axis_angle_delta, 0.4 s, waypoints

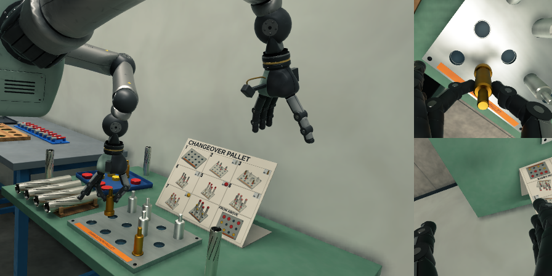R 563 -426 425, 35 0 -94, 1 100 0, 126, tips 0 -75 145, 23 74 147, 0 74 147, -23 74 147. L 324 29 113, 1 1 -100, 82 -57 0, 17, tips 0 18 143, 23 -81 144, 0 -17 145, -23 -86 142. Base. Camera -30 -970 524, 56 81 -18, 83 -55 12

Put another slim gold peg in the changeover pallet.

right position: 0.0 0.0 0.0; index: 0.0 0.0 0.0; middle: 0.0 0.0 0.0
left position: -1.9 -3.7 -1.8; rotation: -0.91 0.08 -0.41 0.2; gripper: 0.3; thumb: 0.0 -2.6 -1.4; index: 0.0 0.0 0.0; middle: 0.0 3.9 -2.4; ring: 0.0 0.0 0.0
base: 0.0 0.0 0.0
